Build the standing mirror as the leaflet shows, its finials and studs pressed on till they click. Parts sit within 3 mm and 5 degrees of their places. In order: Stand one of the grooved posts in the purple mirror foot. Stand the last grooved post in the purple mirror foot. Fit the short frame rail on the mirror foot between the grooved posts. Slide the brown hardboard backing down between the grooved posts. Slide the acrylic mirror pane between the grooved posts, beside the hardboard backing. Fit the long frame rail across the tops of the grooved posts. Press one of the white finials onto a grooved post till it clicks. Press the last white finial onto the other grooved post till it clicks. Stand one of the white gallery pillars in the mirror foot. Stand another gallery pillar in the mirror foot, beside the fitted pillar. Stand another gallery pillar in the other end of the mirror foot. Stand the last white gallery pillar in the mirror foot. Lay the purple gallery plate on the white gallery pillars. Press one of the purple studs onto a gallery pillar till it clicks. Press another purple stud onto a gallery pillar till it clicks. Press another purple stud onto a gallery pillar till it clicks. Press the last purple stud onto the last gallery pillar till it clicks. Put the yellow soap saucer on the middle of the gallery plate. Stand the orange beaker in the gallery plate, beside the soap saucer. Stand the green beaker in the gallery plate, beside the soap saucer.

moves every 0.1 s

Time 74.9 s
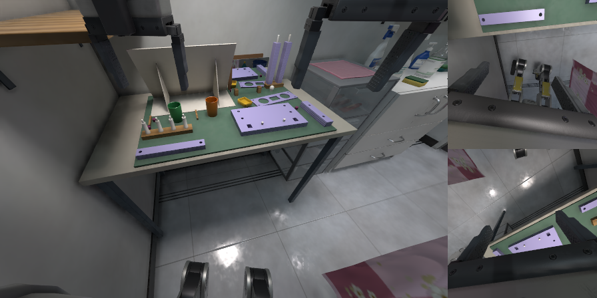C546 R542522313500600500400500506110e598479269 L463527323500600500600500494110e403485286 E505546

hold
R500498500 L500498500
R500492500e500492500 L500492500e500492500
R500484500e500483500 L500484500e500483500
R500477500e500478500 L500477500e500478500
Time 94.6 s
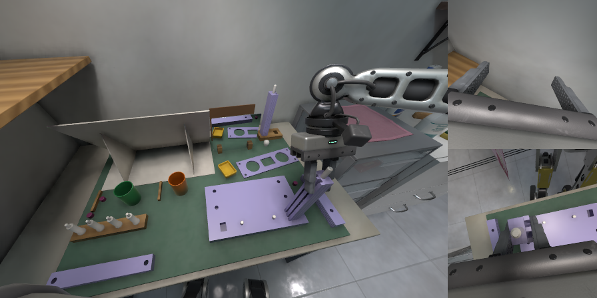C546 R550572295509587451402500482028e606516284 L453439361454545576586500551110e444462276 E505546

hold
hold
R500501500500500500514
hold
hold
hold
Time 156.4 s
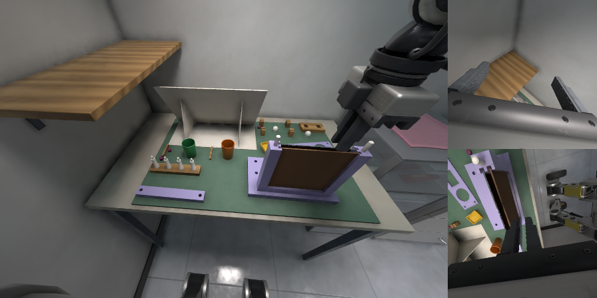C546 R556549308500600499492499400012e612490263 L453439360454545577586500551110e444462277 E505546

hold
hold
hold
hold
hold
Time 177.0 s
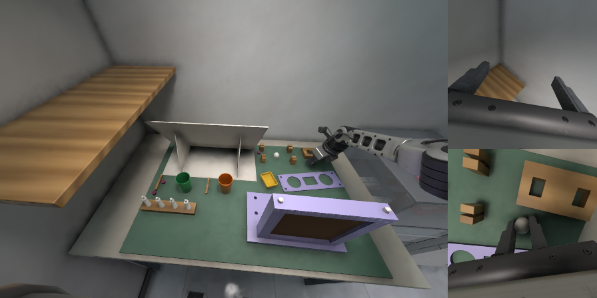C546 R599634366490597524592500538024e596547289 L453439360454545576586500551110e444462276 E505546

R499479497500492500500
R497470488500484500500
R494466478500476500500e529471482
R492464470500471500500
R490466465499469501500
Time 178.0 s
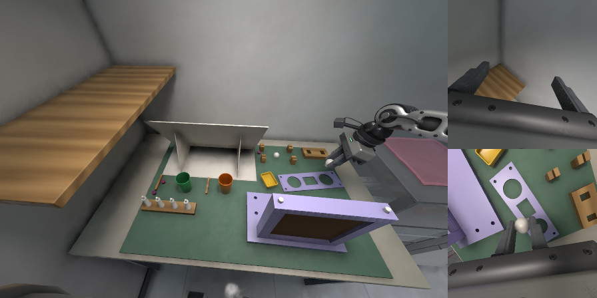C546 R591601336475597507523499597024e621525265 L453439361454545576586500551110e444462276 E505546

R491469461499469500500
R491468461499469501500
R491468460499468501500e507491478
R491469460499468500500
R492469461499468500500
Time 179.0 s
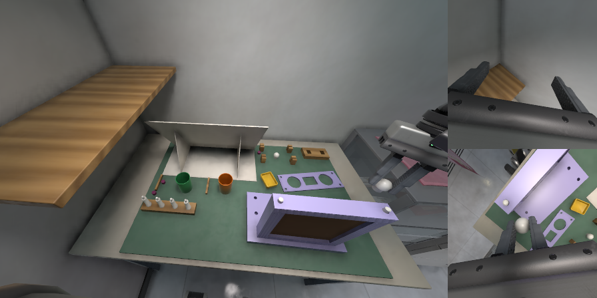C546 R582567293485597480419499558024e628521243 L453439360454545576586500551110e444462276 E505546

R494486470499477500500
R496497479499483500500
R498506489499489500500
R499506496
R500502499
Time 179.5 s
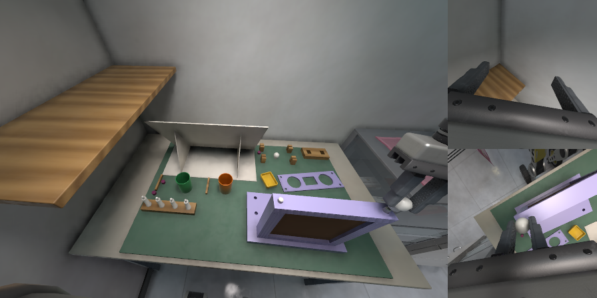C546 R581566283491597475406500533024e628522240 L453439360454545576586500551110e444462276 E505546

R500500500500500500500
R500500500
hold
R501501500
R501503500
R501505500
R500506500
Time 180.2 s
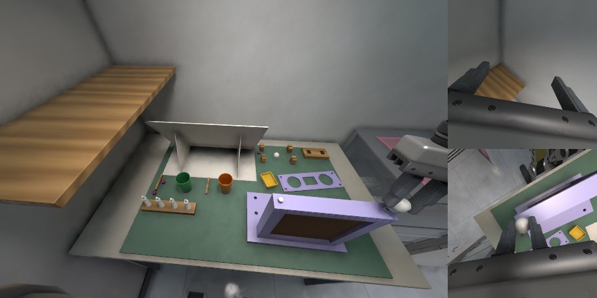C546 R581567283491597475406500533024e629522239 L453439360454545576586500551110e444462276 E505546

R500508500
R500509500
R500508500
R500507500
R500508500
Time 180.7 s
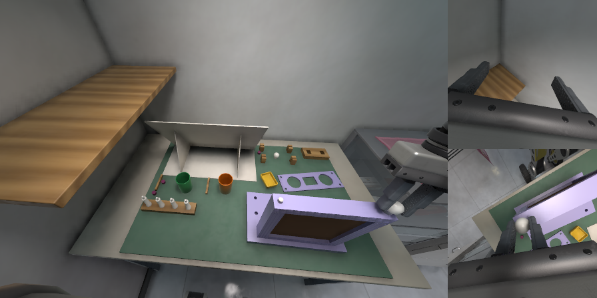C546 R581570284491597476406500534024e629523239 L453439360454545576586500551110e444462276 E505546

R501510500
R501512500
R501514499
hold
R501510499
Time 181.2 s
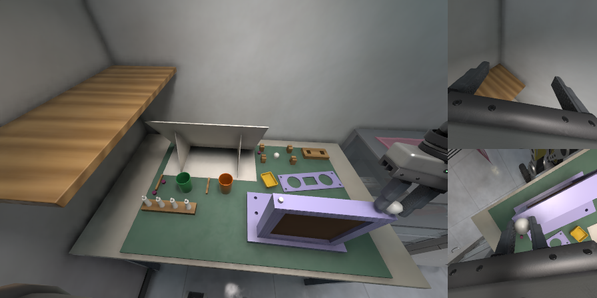C546 R581571284491597476406500534024e629523240 L453439360454545576586500551110e444462277 E505546

R501502499
R501495499
R501493499
hold
hold
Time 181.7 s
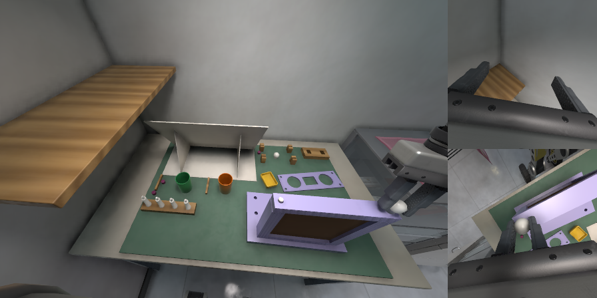C546 R581569283491597476406500534024e629523239 L453439360454545576586500551110e444462276 E505546

R500499500
hold
R500502500
R500505500
R500505500
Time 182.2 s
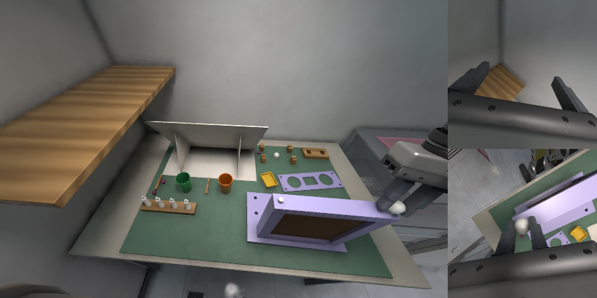C546 R581571284491597476406500534024e629523239 L453439360454545576586500551110e444462276 E505546

R500502500500500500516
hold
hold
hold
R500498500
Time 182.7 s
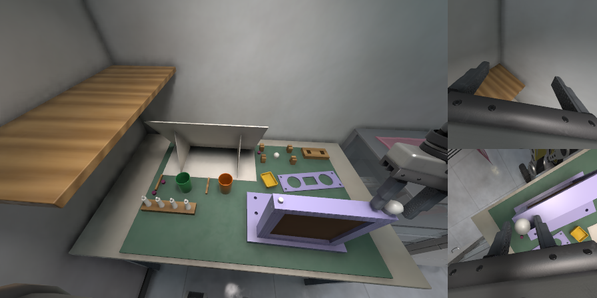C546 R581571284491597476406500534040e629523239 L453439360454545576586500551110e444462276 E505546

R501490502
R502482505
R502477507500502500500
R502476509500504500500
R499485515500510500500e497490511
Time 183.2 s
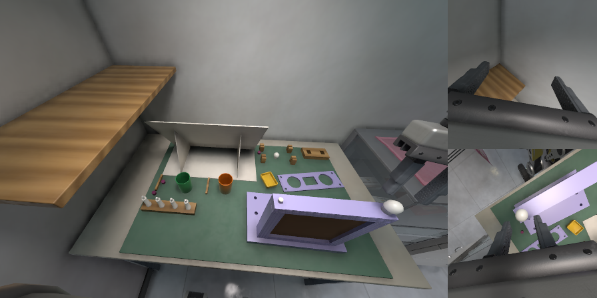C546 R582560287490597476407500538040e628521242 L453439360454545576586500551110e444462276 E505546

R496497523499517500500
R493510530500524500500
R491521534500529500516
R490527536500531500500
R490529537500532500500
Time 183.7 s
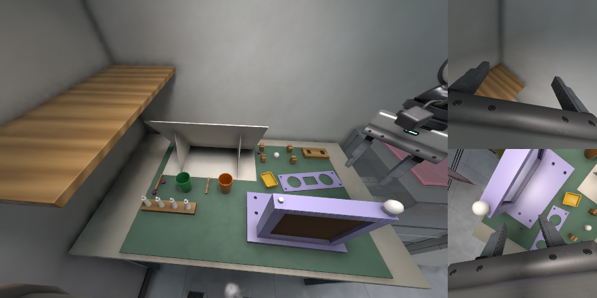C546 R577569305480596483437500578056e626518251 L453439360454545576586500551110e445462276 E505546

R490530537501532500500
R490530536501532500500e494501519
R491530536501532500500e493502520
R491530537501532500500e491502522
R491531537500533500500
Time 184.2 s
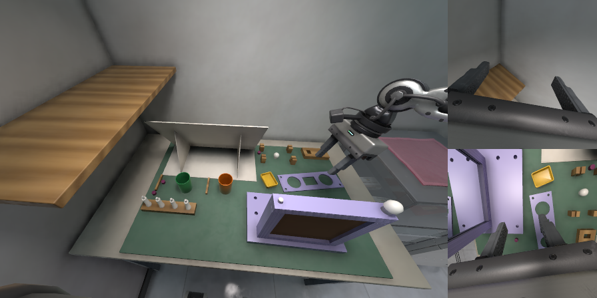C546 R571585325474597498493501600056e622519263 L453439360454545576586500551110e444462276 E505546

R491530537501533500500
R492529536501532500500
R492529536501532500500
R492530536500532500500
R492530536500532500500
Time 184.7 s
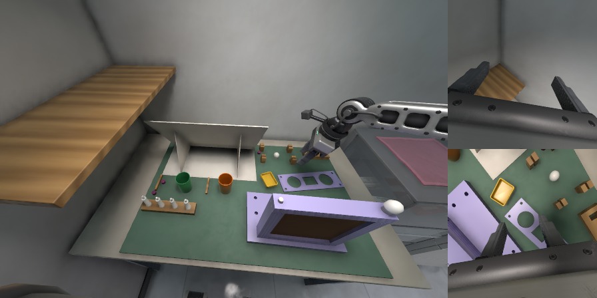C546 R566601345477597512552501585056e613524277 L453439360454545576586500551110e445462276 E505546

R492530536501533500500
R492530536501533500500
R493530536501532500500e470511528
R493529535501532499500e466514528
R493527533500530499500e465517523
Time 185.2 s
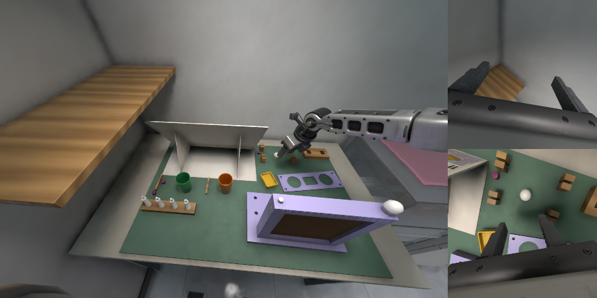C546 R562618364489597523592500540056e598531292 L453439360454545576586500551110e444462276 E505546

R494525528500526500500e465519521
R496518521501519500500
R497512514501513500500
R499506507500507500500
hold
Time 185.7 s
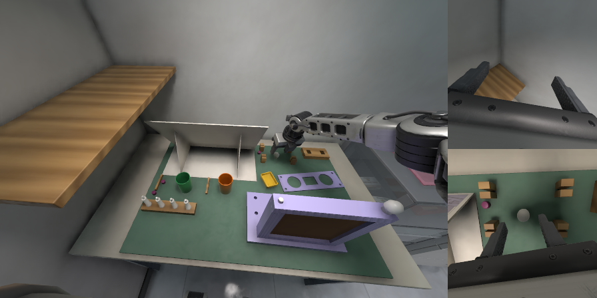C546 R560625372496597525599501514056e585538298 L453439360454545576586500551110e444462276 E505546

hold
hold
R501511503
R500522506
R499524506
R499518505
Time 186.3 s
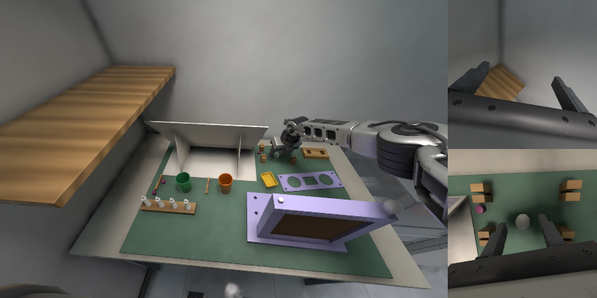C546 R560631374496597525599501514056e579544299 L453439360454545576586500551110e444462276 E505546

R500510502
hold
hold
R500500500501500499460
R500500500501500499460
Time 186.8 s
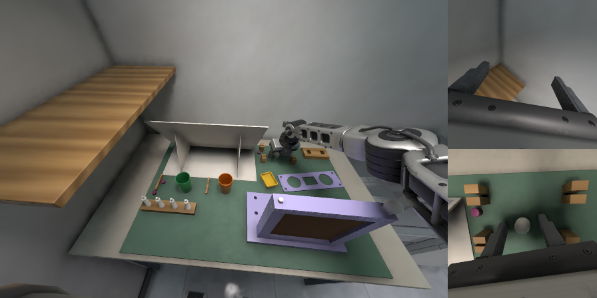C546 R560634375496597526599500514056e577547299 L453439360454545576586500551110e444462276 E505546

R500499501500500500460
R500499501500500500474
hold
R500500500
hold
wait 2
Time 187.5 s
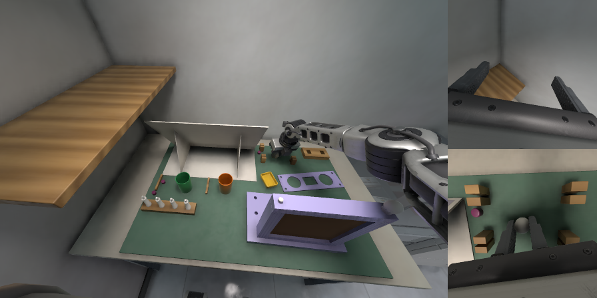C546 R560634375497596526599500514024e577547299 L453439360454545576586500551110e444462276 E505546

hold
R499489498500496500500
R498477496500491500500
R494468487500482500500
R489465475499473501500
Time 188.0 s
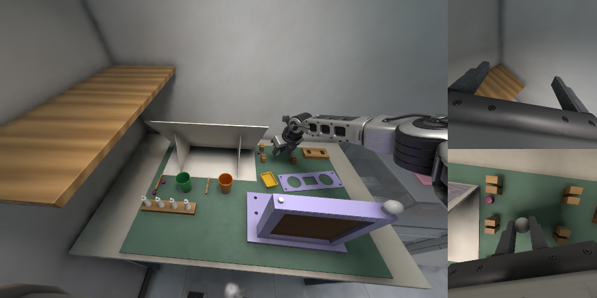C546 R558624371491596525594499534024e585539298 L453439361454545576586500551110e444462276 E505546

R486465467499468500500
R484467463499466500500
R483469461499466500500
R482469460499466501500
R483469459499466501500
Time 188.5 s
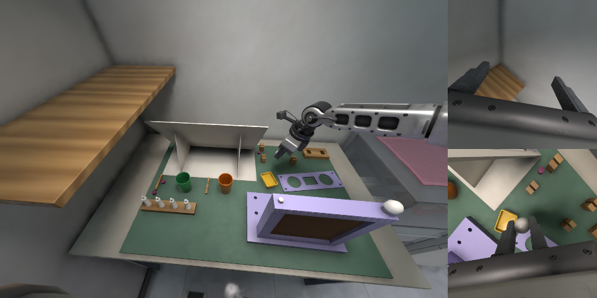C546 R550606350478596515555500583024e601527289 L453439361454545576586500551110e444462276 E505546

R483470459500466500500e515482486
R483470459500465500500e512485488
R484470459499465500500e510488489
R484469459499466500500
R484469459499466500500
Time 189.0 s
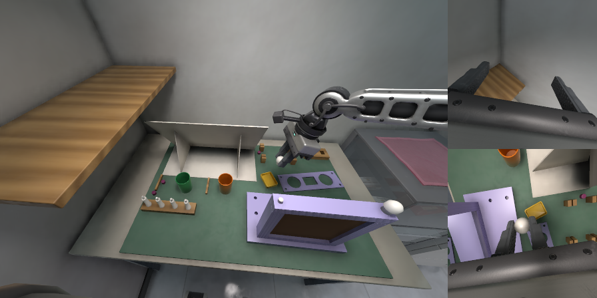C546 R541589328474597500494499600024e608519282 L453439361454545576586500551110e444462276 E505546

R485469459499466500500
R485470459499466500500
R485470459499465500500
R485469460499465500500e496484501
R485470459499466500500
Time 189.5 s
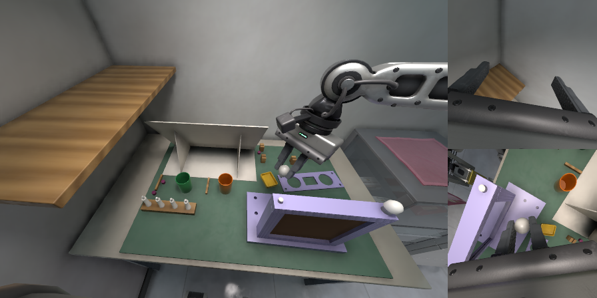C546 R534572305480597484435499576024e609513281 L453439360454545576586500551110e444462276 E505546

R485472460499467500500
R487478462499470500500
R489486467499474500500
R492497477499481500500
R495506487500487500500
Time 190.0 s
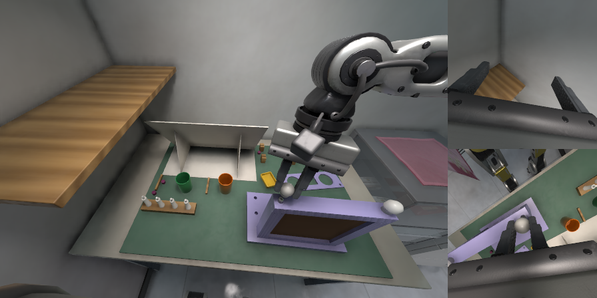C546 R528565288490597476407500537024e604508284 L453439360454545576586500551110e444462276 E505546

R498507495500493500500
hold
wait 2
R500501500
R500503501
R500505501
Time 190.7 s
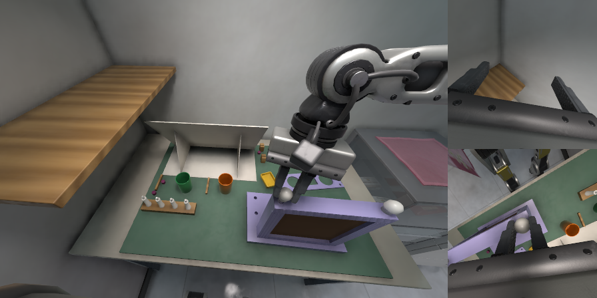C546 R528567288491597476406500534024e603509285 L453439360454545576586500551110e444462276 E505546

R500507500
R500508499e500500500
R500508500
R500507500
R500507500
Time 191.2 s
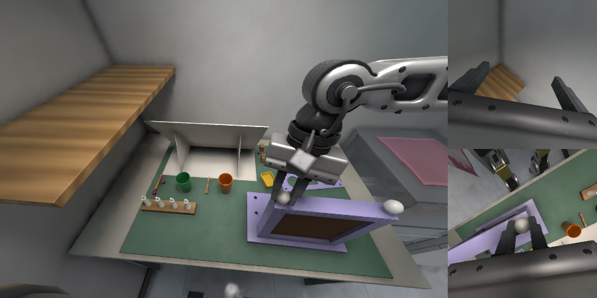C546 R528570288491597476406500534024e603510286 L453439360454545576586500551110e445462276 E505546

R501508500
R501510500
R501512500
R501513499
R501513499
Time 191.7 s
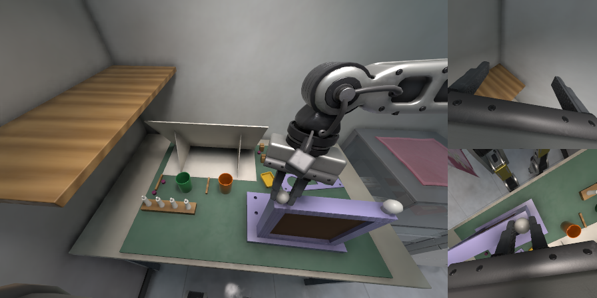C546 R528571288491597476406499534024e603511286 L453439360454545576586500551110e445462277 E505546

R501510499
R501503499
R501496499
R501494499
hold
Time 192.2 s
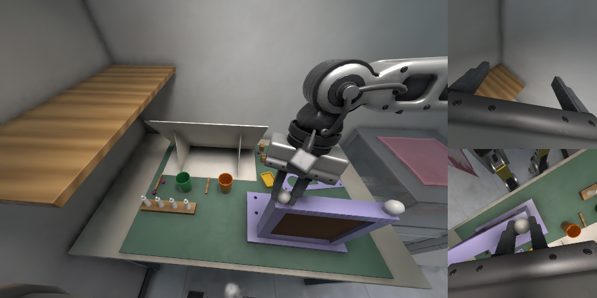C546 R528570288491597476406499534024e603510285 L453439360454546576586500551110e445462276 E505546

hold
hold
R500502500
R500505500
hold
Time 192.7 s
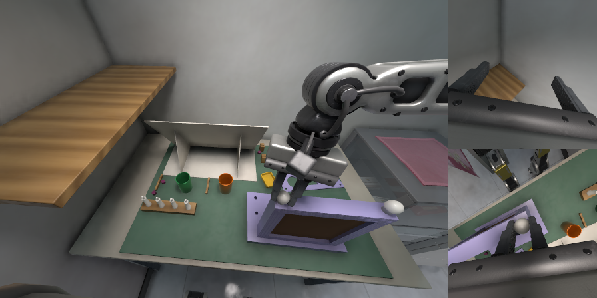C546 R528571288491597476406499534024e603511285 L453439360454545576586500551110e445462276 E505546

R501501500500499500516
hold
hold
hold
R500498500
R501491502
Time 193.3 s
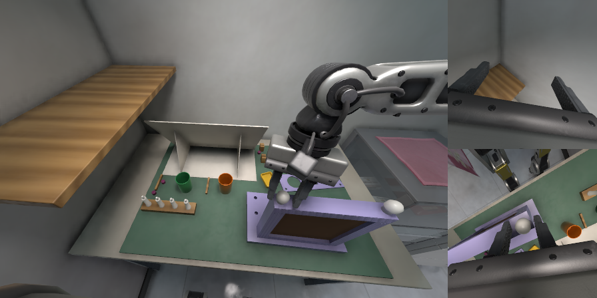C546 R528570288491597476406499533040e603511285 L453439360454545576586500551110e445462276 E505546

R501483504
R501477506
R501476508e497487498
R495483511
R487494515
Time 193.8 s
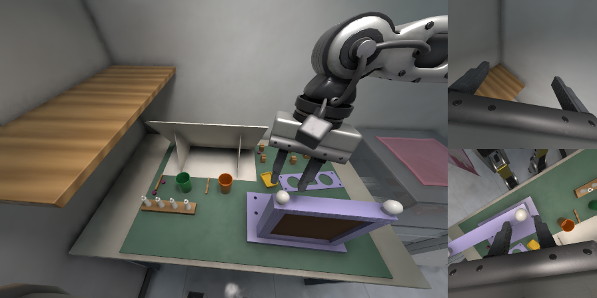C546 R528560292491597476406499533040e602506285 L453439360454545576586500551110e444462276 E505546

R479507520
R472518523
R468524524
R467527524
R467528524e463512521
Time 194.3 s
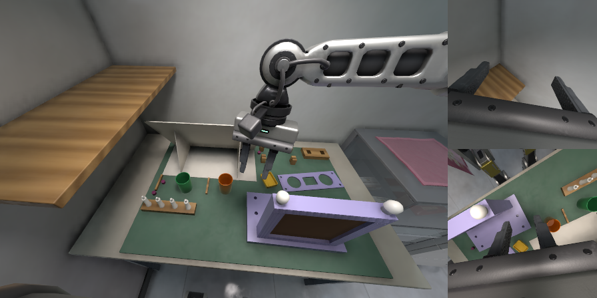C546 R513569303491597475406500533040e586510297 L453439360454545576586500551110e444462276 E505546

R468528524e464512518
R470526522
R474523519
R481517514
R488511509
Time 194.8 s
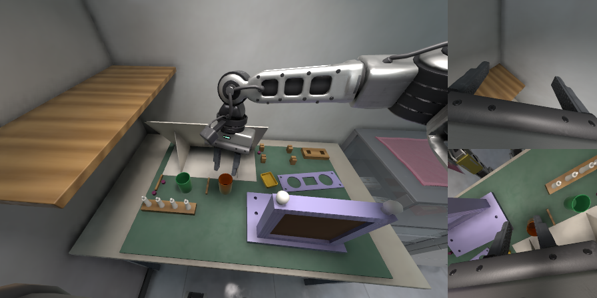C546 R498582314491596475406500533040e569517304 L453439360454546576586500551110e444462276 E505546

R494505505
hold
hold
hold
B496500500
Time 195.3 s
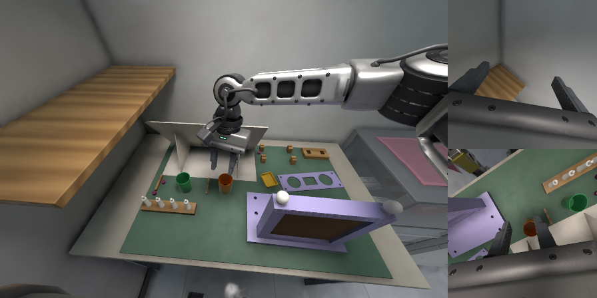C546 R496584315491597476406499533040e568518304 L453439360454545576586500551110e444462276 E505546

B484500500
B469500500
B456500500
B448500500
B447500500
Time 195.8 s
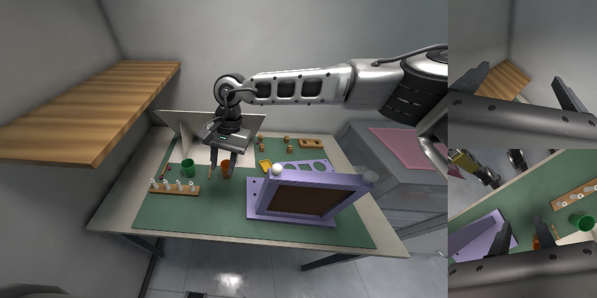C546 R496584315491597476406499533040e568518307 L453439360454545576586500551110e444462279 E505546

B452500500
B462500500
B477500500
R500501502
hold
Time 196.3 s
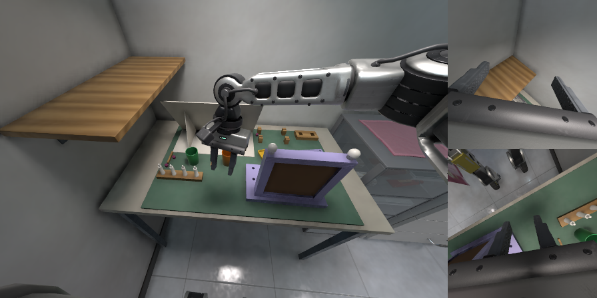C546 R496584315491597476406499533040e568518304 L453439360454545577586500551110e444462276 E505546

hold
hold
hold
hold
hold
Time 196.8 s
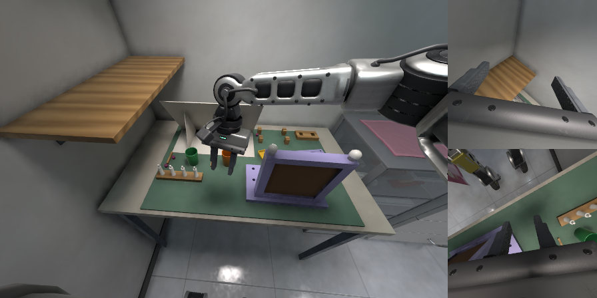C546 R496584315491597476406499533040e568518304 L453439360454545576586500551110e444462276 E505546

hold
hold
R497503501499507501500
R493507503497515501500
R490511505496523502500
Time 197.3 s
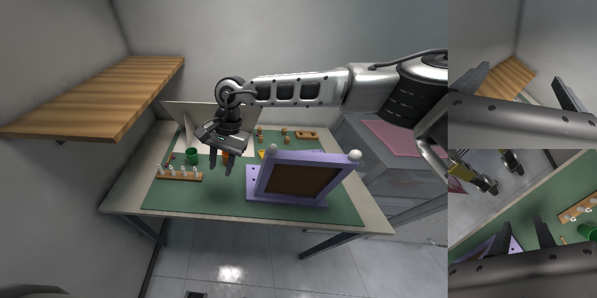C546 R494586316486596475412500547040e568520304 L453439360454545576586500551110e444462276 E505546

R487513505496528503500
R486514506495531504500
R485514507495532505506
R485515508496533505500
R486515508497533506500e506504499
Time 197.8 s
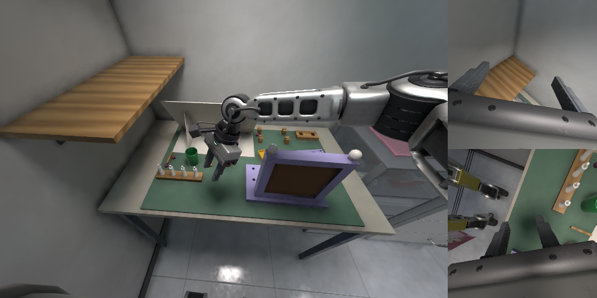C546 R486594320465592482454500589046e570526304 L453439360454545576586500551110e444462276 E505546

R486514509498533506500
R486513510499533506500
R486514510499533507500
R487514510500533507500
R488514510501532506500e491499503
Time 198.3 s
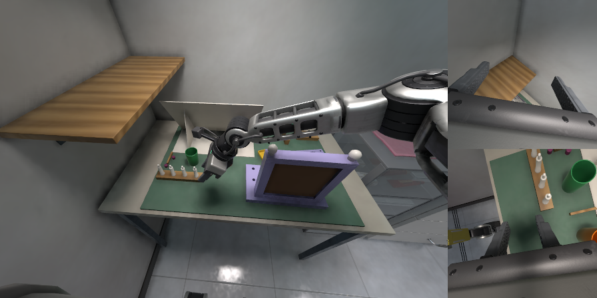C546 R478602325450586508515499599046e570525304 L453439360454545576586500551110e444462276 E505546

R488513509501531505500e494515501
R489514510502531506500e494530500
R489514512503533506500
R489513512504534506500
R490513512505534505500
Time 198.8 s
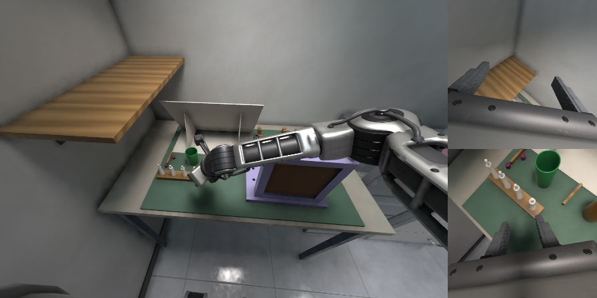C546 R472609330456580541568500573046e565540304 L453439360454545576586500551110e444462276 E505546

R491513512506534505500
R492514511506534504500e467531493
R493513510506531503500
R494512508505528502500e462513494
R496509506504522501500e467504496
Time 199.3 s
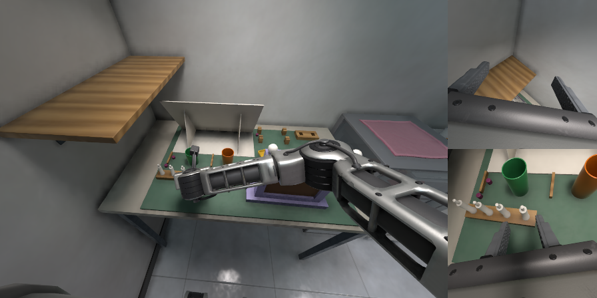C546 R468616335481573565596500528046e548555300 L453439360454546576586500551110e444462276 E505546

R498506504504516500500e475501496
R499503502502509500500e486499498
hold
hold
hold
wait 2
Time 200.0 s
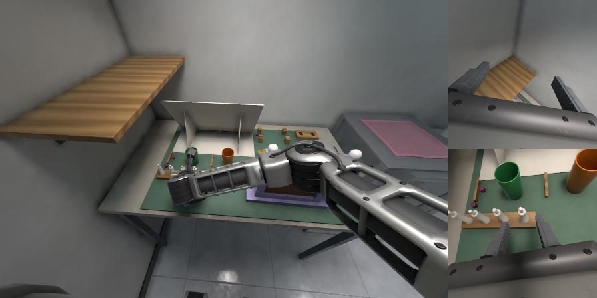C546 R467617336491571570599500513046e541555299 L453439360454545576586500551110e444462276 E505546

R500501501
hold
hold
hold
R500506506
R500513512
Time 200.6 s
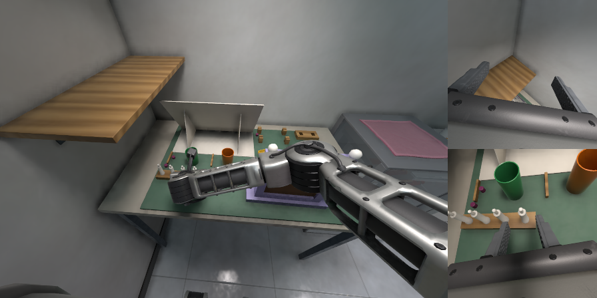C546 R467618338491571570599500513046e540555298 L453439360454545576586500551110e444462276 E505546

R499516515
R498516515
R498513513
R499509509
R500504504
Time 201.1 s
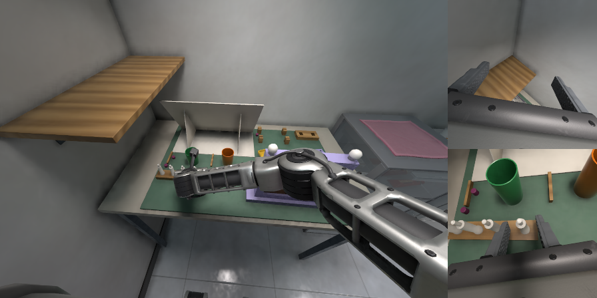C546 R467626345491571570599500513046e537558296 L453439360454545576586500551110e444462276 E505546

R500501502
hold
R500500500500500500460
R500500499500500500460
R500500500500500500463
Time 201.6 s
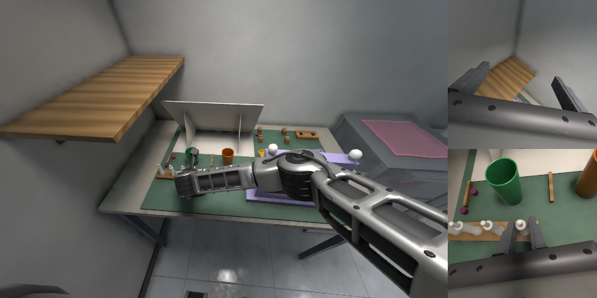C546 R466626345491571570599500513014e537558296 L453439360454545576586500551110e444462276 E505546

hold
hold
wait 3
R500489500
R500477500
R500468500
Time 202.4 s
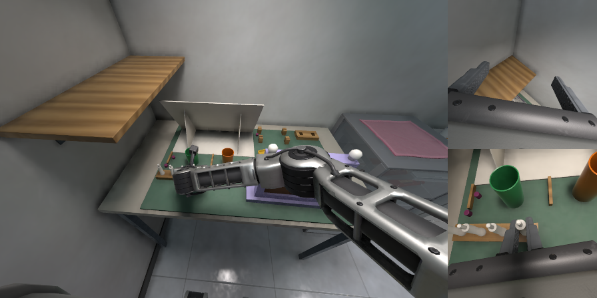C546 R466621345491571570599500513014e538556297 L453439360454545576586500551110e444462276 E505546

R500461500
R501453500e509473511
R500448500e508471510
R500446501500499500500e508471509
R503448501500498500500e511471508
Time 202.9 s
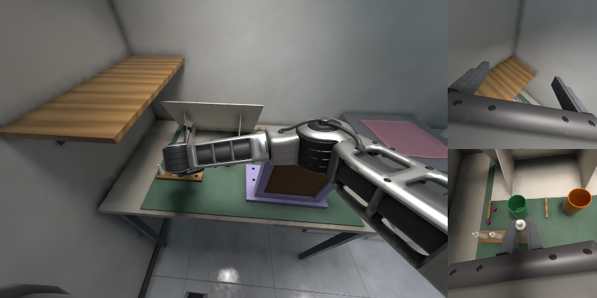C546 R467596345490571570599500514014e543543303 L453439360454545576586500551110e444462276 E505546

R512455503500494500500
R523464505500489500500
R536474508500486500500
R545483510500485500500
R549487510500484500500
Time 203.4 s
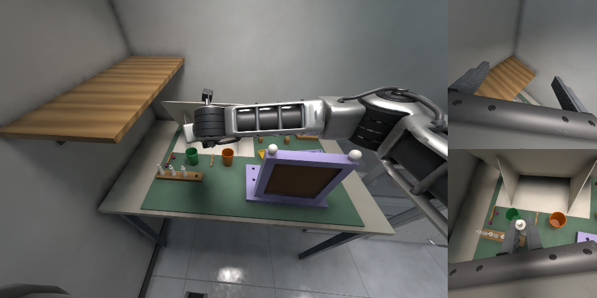C546 R482578348476571567594500534014e566532305 L453439360454545576586500551110e444462276 E505546

R549487510500484500500
R549487509500485500500e558485478
R549486508500485500500
R550486505499485500500
R551487502499485500500
